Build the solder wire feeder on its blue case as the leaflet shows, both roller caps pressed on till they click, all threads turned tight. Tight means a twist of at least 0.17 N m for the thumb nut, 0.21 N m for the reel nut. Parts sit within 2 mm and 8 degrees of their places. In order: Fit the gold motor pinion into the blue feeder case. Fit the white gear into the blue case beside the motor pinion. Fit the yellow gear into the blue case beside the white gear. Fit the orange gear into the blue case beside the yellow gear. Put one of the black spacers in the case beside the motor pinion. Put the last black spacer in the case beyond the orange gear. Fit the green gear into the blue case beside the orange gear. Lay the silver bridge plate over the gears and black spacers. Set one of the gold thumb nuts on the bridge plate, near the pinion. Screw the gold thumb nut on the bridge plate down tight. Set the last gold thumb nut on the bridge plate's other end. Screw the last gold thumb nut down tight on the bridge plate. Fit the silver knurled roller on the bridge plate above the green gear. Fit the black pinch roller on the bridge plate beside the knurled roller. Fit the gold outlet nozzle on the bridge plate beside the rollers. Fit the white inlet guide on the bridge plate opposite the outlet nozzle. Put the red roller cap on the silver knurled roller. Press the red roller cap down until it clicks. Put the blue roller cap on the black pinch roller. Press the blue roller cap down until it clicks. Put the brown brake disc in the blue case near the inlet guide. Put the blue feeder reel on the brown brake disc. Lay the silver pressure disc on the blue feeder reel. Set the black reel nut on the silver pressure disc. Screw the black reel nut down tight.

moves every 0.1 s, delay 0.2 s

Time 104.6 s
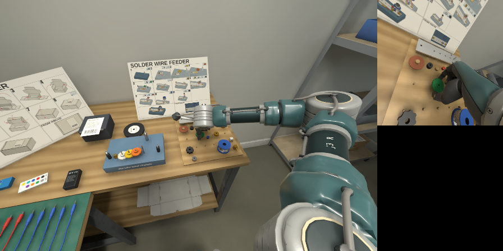C544 R513629368500600500518500598023t515520625i515572626m507544574r490540566l479539560e585557318 E469544

Rt501516496i502485497m500500497r500500497l501500497
Rt501516496i502484496m500500497r500500497l501501497
Rt500511498i501489498m500500497r500500497
R499498499t500506499i500493499m500500497r500500497l500500498
R499490499m500500497r500500497l500500498
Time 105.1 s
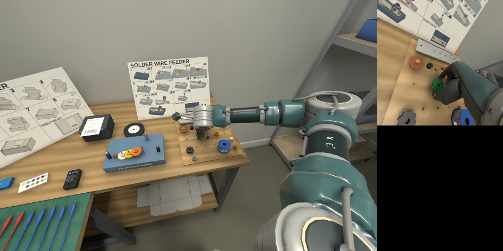C544 R513629368500600500518500598020t515522624i516571625m507544570r490540562l479539556e585557318 E469544

R496482497m500500497l500500498
R484478491500499500500m500500497r500501498l500501498
R471479485
R462481481500498499500
R458482479r500502499l500501500
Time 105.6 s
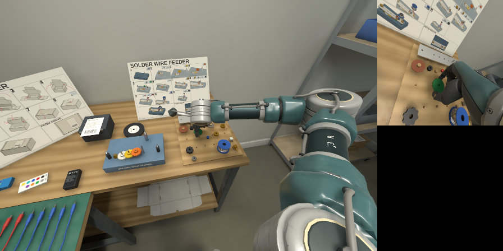C544 R508622366500600500517500599021t515522624i515572625m507544565r490540558l478540553e584556319 E469544

R456483478500498500500
R456484478500498500500e463491518
R457484478500498500500e461488516
R457484478500498500500e460490515
R457484477500498500500t500508499i501491499e458492512
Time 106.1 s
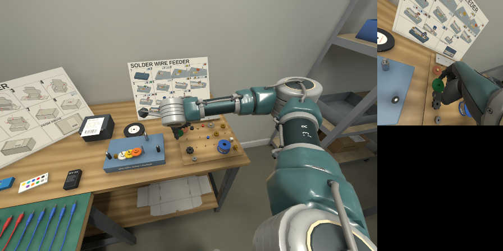C544 R486613355500600500514500599021t515522624i515572625m507544565r490542557l478541552e567554329 E469544

R456485478500498500500t500507499i501492499l500500499
R458489478500498500500
R461490480
R468495482500499500500l501500500
R474497486500498500500
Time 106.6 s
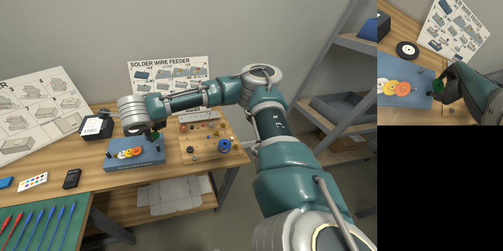C544 R464605344500600500510500599021t515521624i515571626m507544565r490542557l478541552e544548335 E469544

R482499490
R489501494e489498500
R495501497
hold
hold
